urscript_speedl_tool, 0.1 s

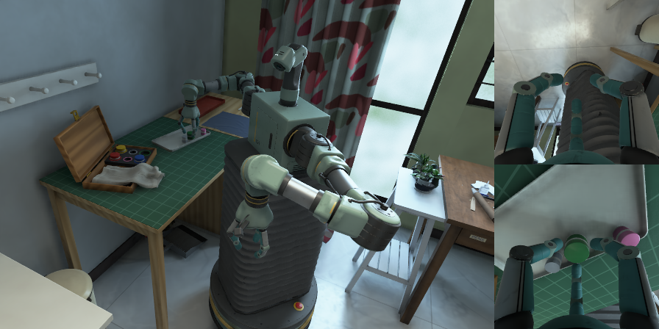R -236 773 1596, 0 100 0, 100 0 -5, 49, tips 0 -33 147, 28 16 147, -28 16 147. L 65 642 652, 0 100 0, -100 0 -5, 48, tips 0 32 146, 28 -16 147, -28 -16 147. Base. Camera 817, 4 51 86, 100 -8 0

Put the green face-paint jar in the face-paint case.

speedl(in_tool([0.000, 0.000, 0.000, 0.00, 0.00, 0.00]), a=5) # right
rq_move(185) # right
set_thumb([0.000, 0.012, 0.000]) # right
set_index([-0.013, -0.007, 0.000]) # right
set_middle([0.012, -0.007, 0.000]) # right
speedl(in_tool([0.000, 0.000, 0.000, 0.00, 0.00, 0.00]), a=5) # left
rq_move(168) # left
set_thumb([0.000, 0.000, 0.000]) # left
set_index([0.000, 0.000, 0.000]) # left
set_middle([0.000, 0.000, 0.000]) # left
set_base([0.000, 0.000, 0.00])
